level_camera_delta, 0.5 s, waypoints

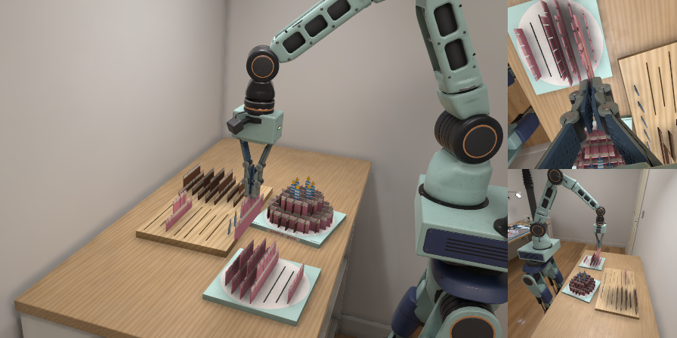R 25 459 1015, -2 100 1, -94 -2 35, 1. Base. Camera 669, 2 37 93, 100 -6 0

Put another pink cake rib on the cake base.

R565515426499502499499 B500500500
